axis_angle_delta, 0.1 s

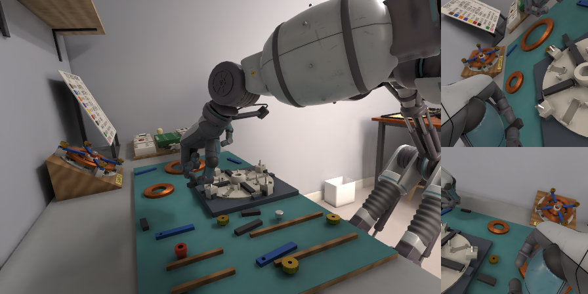R 666 -207 89, 8 34 -94, 100 -5 6, 11, tips 24 36 133, 26 80 135, 9 54 92. L 818 80 88, 26 12 -96, -42 91 1, 1, tips 24 -43 133, 27 -72 135, 9 -56 79. Base. Camera 923 626 313, -30 -92 -25, -94 33 -9

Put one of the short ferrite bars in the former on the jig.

right position: 0.0 0.0 0.0; gripper: 1.1; thumb: 0.0 -0.1 0.0; index: 0.0 0.0 0.0; middle: -0.1 0.1 -0.1
left position: -1.9 -2.9 -0.1; rotation: -0.04 0.05 -1.00 18.0; gripper: 0.0; thumb: 0.1 -0.6 -0.3; index: 0.1 0.7 -0.3; middle: 0.0 0.1 0.1
base: 0.0 0.0 0.0
